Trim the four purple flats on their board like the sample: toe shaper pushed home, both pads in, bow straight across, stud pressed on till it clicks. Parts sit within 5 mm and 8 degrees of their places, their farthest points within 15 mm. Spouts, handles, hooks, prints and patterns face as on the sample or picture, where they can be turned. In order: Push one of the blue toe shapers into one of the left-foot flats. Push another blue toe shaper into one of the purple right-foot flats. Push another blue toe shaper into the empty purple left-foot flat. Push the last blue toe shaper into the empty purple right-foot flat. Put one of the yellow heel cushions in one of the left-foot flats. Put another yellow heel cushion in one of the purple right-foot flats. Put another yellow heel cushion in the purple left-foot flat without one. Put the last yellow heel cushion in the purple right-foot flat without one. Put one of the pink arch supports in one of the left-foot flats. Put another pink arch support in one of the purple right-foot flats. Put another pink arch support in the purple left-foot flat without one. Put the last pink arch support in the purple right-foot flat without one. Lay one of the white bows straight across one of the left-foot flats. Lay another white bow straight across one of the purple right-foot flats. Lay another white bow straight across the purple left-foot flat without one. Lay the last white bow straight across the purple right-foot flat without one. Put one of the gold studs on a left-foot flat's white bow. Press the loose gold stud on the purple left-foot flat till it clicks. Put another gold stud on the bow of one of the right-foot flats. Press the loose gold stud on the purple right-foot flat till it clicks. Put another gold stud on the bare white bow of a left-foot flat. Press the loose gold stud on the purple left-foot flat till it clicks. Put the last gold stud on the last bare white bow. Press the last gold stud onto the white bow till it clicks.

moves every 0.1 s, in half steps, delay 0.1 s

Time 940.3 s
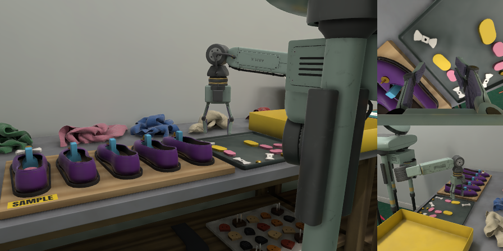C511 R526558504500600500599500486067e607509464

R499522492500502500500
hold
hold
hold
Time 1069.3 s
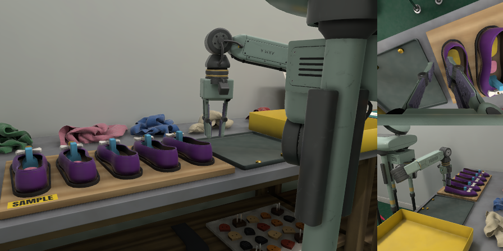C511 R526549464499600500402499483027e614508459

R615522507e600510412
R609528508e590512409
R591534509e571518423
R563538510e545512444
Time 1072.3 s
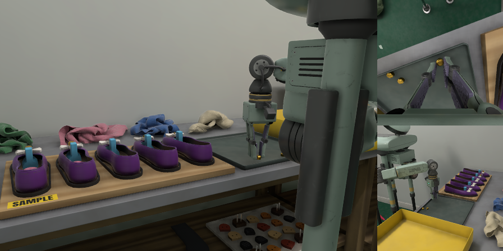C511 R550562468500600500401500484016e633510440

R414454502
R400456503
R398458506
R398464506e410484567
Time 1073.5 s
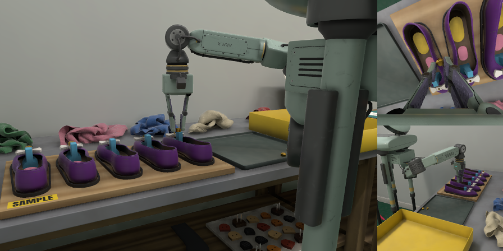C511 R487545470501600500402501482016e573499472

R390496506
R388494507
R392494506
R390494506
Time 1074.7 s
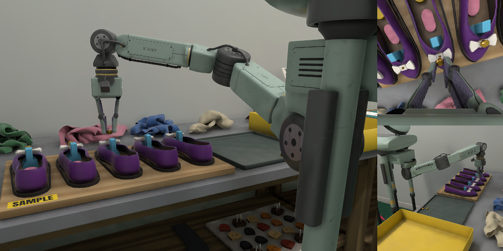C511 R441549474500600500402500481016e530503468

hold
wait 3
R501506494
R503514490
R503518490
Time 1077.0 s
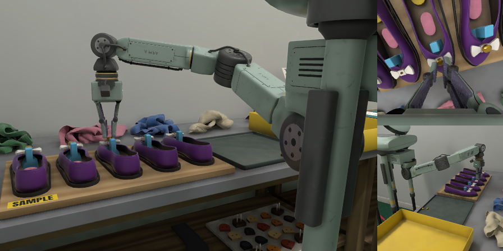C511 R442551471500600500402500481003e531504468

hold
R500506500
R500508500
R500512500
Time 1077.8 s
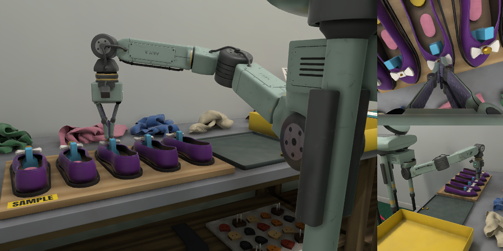C511 R442552471499600501402499481000e531504469

R500536502
hold
hold
R500518502
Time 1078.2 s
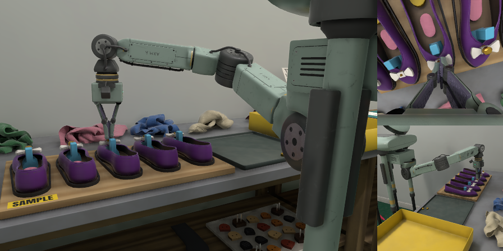C511 R442552471499600501402499481000e531505469

R500500502498500498521
R504478502
R512456501500504500500
R534458503500514500500
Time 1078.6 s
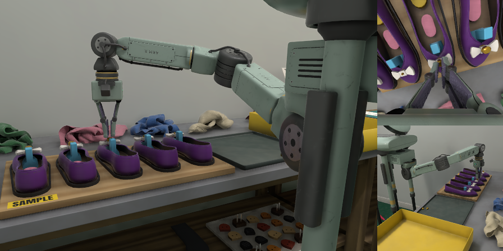C511 R443548471500600500402500482015e532503468

R559480506500522500500
R584498512500532500500
R600502513500538500500e600478515
R604502512498540498500e603482510
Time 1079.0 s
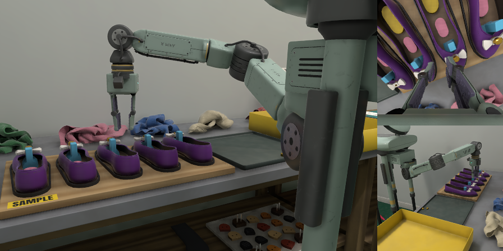C511 R458546473499600501400499503027e548499471

R604504512498538498500e598510515
R604504512500538498500e599518511
R606504512500540500500
R604502512498540498500
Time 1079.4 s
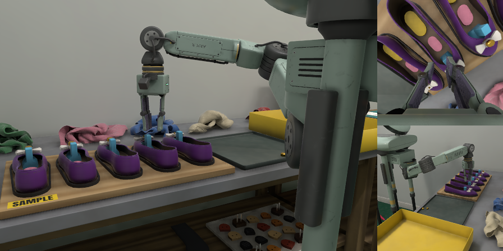C511 R480547475499600501405499530027e569500472

R606504512498540498500
R604506514500540498500
R604508512500540498500
R604508512500538500500
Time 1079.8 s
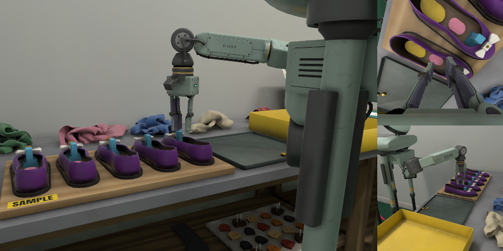C511 R501548478500600501417500556027e590499468

R604510512498540500500
R602510512498538498500
R602512512498538498500
R604512512500540498500
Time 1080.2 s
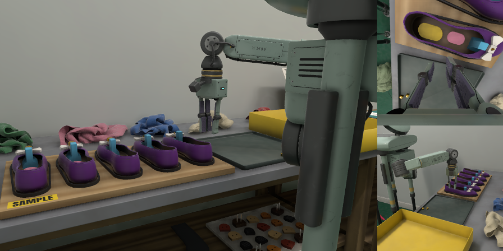C511 R522550480499600500435500576027e610501458

R606512512500540498500
R604510512500538498500
R606512512500540500500e570504431
R602512512500540500500
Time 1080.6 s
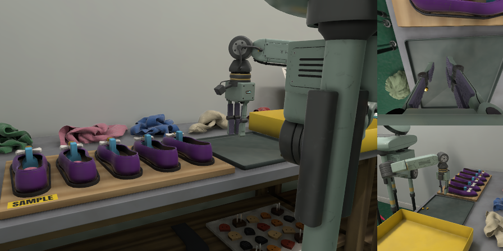C511 R544552483499600500460500591027e626503445

R604512512500540498500
R604512512500538498500
R602512512500538498500
R589520510500532500500
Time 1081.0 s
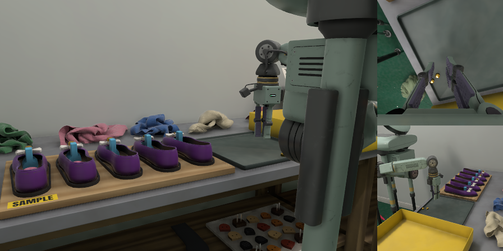C511 R565554485500600500487500599027e637505431

R571528507500524500500
R547532504500514498500
R526530502500506498500
R510520501
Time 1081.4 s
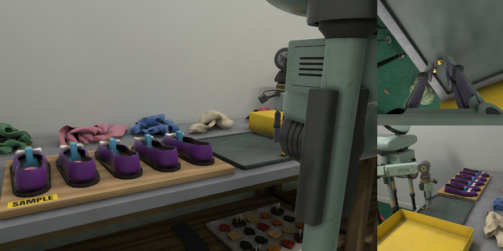C511 R576560486500600500499500600027e642509424

hold
hold
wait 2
R502512500
R504522500
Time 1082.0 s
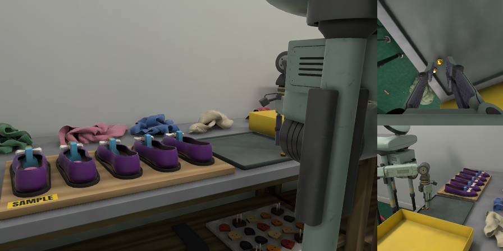C511 R577562486500600500498500600027e642509424

R502530500
R500528500
R500522500
R500514500500500500484
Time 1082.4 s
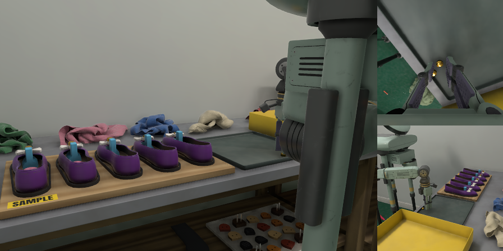C511 R577567486500600500498500600027e643512424

R500508500
hold
R500502500
hold
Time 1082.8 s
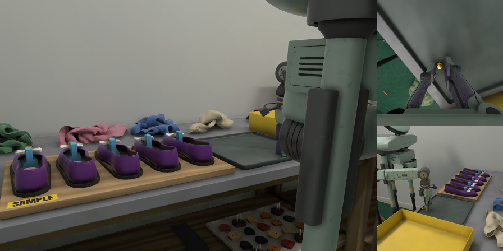C511 R577569486500600500498500600016e643512424

hold
R500500500500500500495
R500500500500500500504
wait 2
R500486500
R496470498
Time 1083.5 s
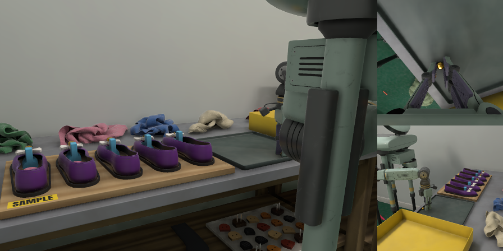C511 R577568486500600500498500600015e643512424

R482460500500504500500
R462462500500508500500
R434468500500514500500
R409472499500518500500
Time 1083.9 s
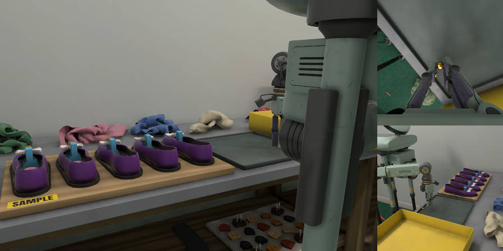C511 R570560486500600500504500600015e639507429

R393476498500520500500
R389476498500522502500e441486576
R391478498500522502500e439494576
R389478496500522502500e431502579
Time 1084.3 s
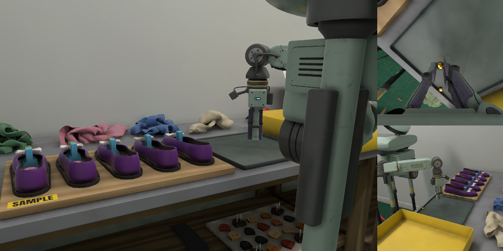C511 R547555486500600500519500598015e627502444

R391476498500522500500e425498575
R391478498500522500500e420490566
R387476499500522502500e412490563
R389478496502520502500e411500559
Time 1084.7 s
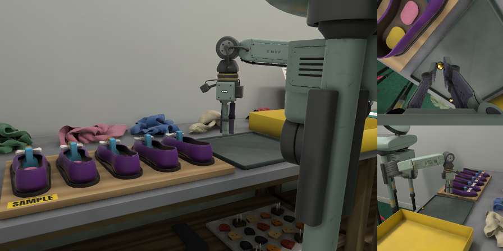C511 R525551485501600500534500594015e610500458

R389478496502522502500e406494551
R391480498500522500500e403486541
R389482498500522502500e397502542
R387486499500522502500e393508538
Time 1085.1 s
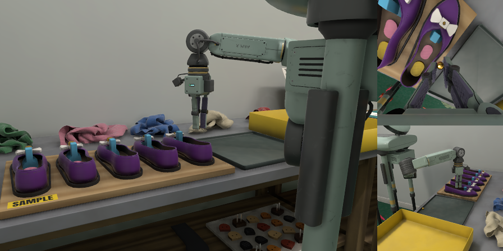C511 R502546485500600499548500588015e589499468

R389490498502522502500
R389490498502520500500
R389490498502520502500
R393494498500520502500
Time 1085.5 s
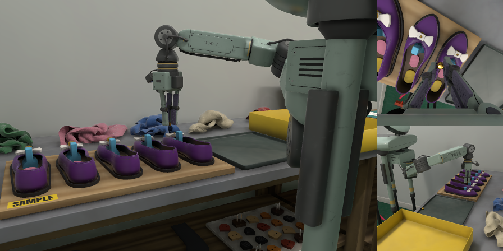C511 R478544484501600500561500579015e566498472

R421504495502516502500
R445514493502512502500
R477524494
R495528494
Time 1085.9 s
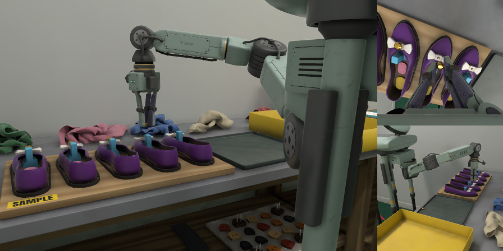C511 R466547483500600500568500573015e555498472

R504520496500502500500
hold
hold
hold
hold
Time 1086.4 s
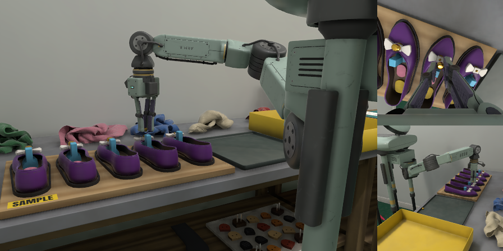C511 R466549482500600500568500573015e555499472

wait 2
R496508504
R495514507
R495518507
R496516504
R498514502
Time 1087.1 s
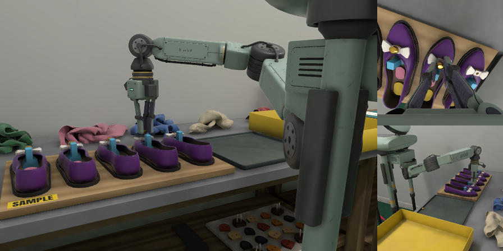C511 R466552484500600500568500573015e555501473

R500512500
R500508500
hold
hold
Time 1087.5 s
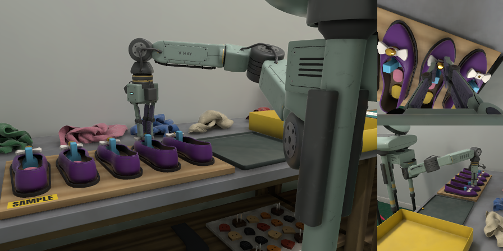C511 R466554484500600500568500573015e555501473

R500502500500500500510
R500500500500500500506
R500500500
hold
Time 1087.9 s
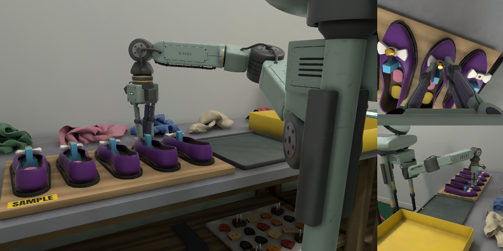C511 R465554484500600500568500573021e555501473

R500496500
R500488500
R500484500500500500479
R500488500
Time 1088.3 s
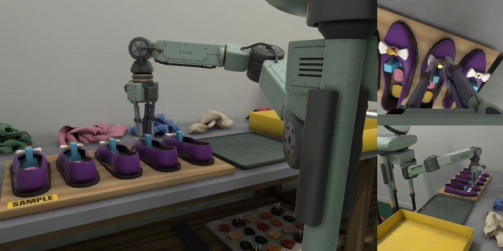C511 R466552484500600500568500573018e555500473

hold
hold
R500502502
R500504502
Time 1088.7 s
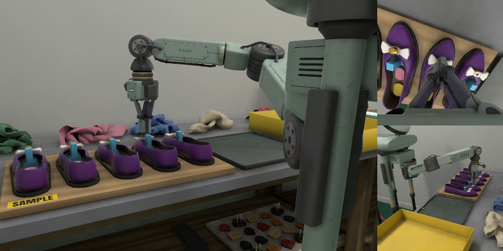C511 R466551484500600500568500573000e555500473

R500508500
R500512500
R500516500
R500522500
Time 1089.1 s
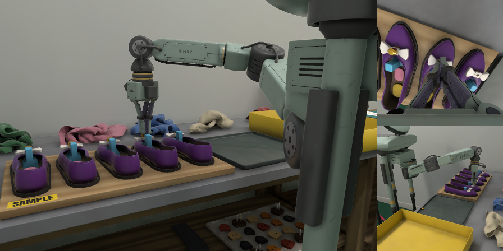C511 R466552484500600501568500573000e555501473

R500528500
R500532500
R500536500
hold
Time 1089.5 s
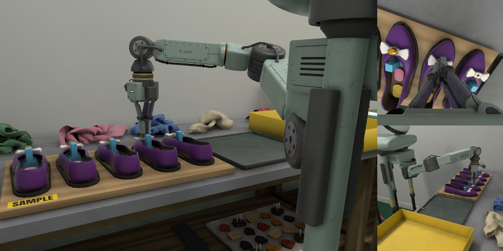C511 R465552484499600501569500573000e555501473

hold
R500518500
R500502500
R504478500
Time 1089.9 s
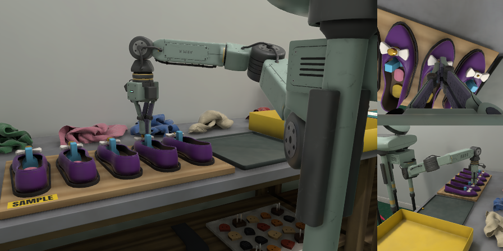C511 R465552484500600501569499573000e555501473

R510458499498500500540
R532460501500500500540
R557480503500500500540
R583496504500498500540
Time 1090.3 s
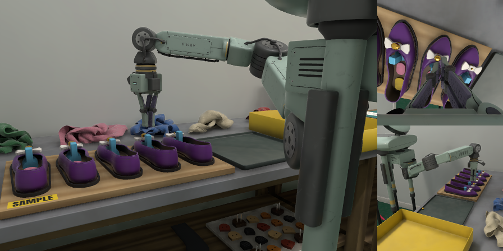C511 R471546484500600500568500573009e560498472

R603502504500498500540
R613504505
R611506506
R611506506
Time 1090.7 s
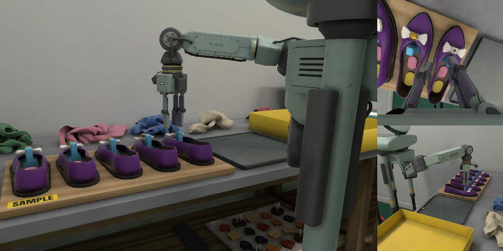C511 R493546485500600501568500573044e582497469

R611508504
R611510504
R613512505
R609512506
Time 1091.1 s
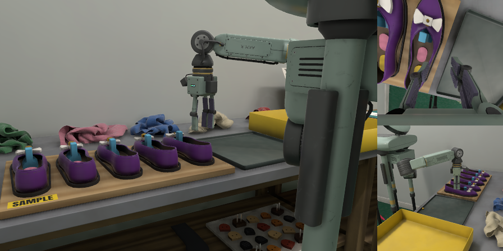C511 R516548486500600501568500573049e603500462

R609512506e588532457
R611512506e586532452
R613514505
R611512506
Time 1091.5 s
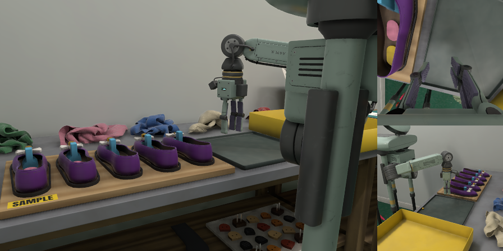C511 R539551487499600501568500573049e621506452

R609512506
R611514506e563510428
R611514506e557494418
R609512504e549502423
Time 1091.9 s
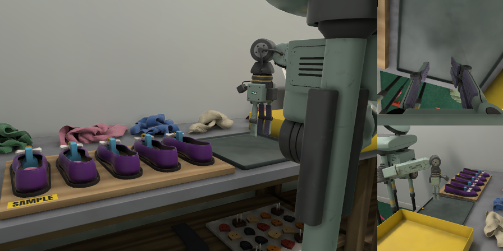C511 R562553488500600501568500574049e635509437

R605512502e544518434
R588520500
R568528496
R541532492
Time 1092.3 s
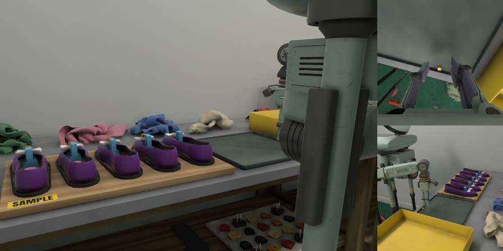C511 R581557488500600500568500574049e643514425

R523530490
R507518493
R502506498
hold
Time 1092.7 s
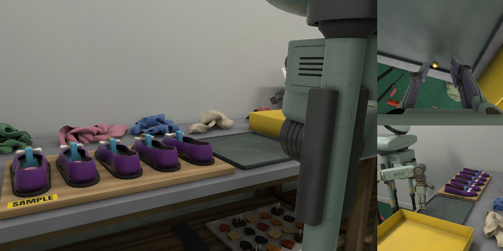C511 R584561487500600500568500573049e645516422

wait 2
R502504498
R504508498
R504514496
R504516496
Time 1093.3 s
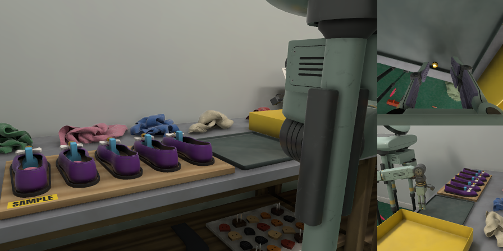C511 R584563486500600500568500573049e645517421

R502522498
R500526500
R500524500
R500516500500498500500
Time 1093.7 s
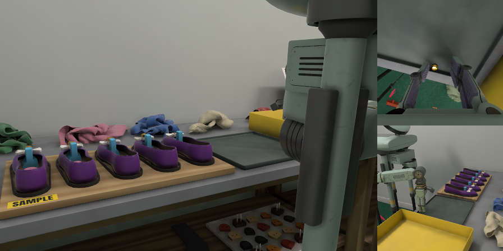C511 R584568486500600500568500574049e646519421

R500510500
R500504500
hold
R500500500500500500462
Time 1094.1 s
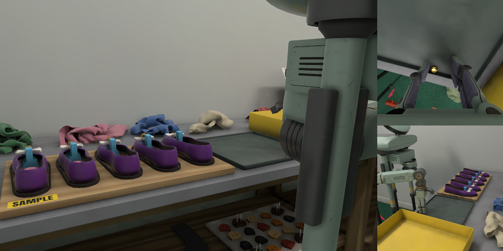C511 R584569486500600500567500574049e646520421

R500500500
hold
hold
hold
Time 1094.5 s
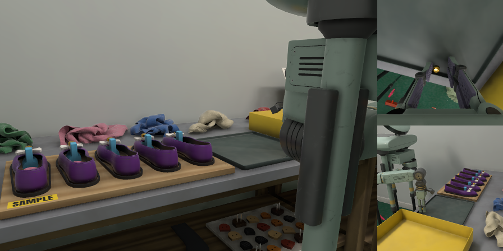C511 R584569486500600500567500574026e646520421

hold
hold
hold
R500500500500500500494
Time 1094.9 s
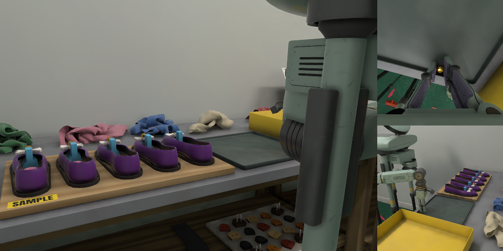C511 R584569486500600500567500574016e646520421

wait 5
R500484500
R496470500
R482462502
R464464505
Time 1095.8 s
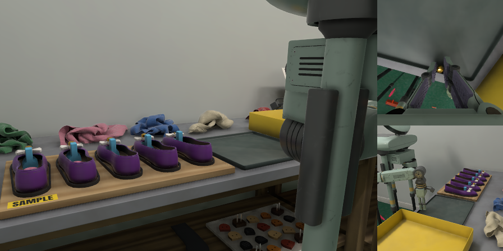C511 R583564486500600500567500574016e645518422

R434468508
R411476512
R395480514
R391480514
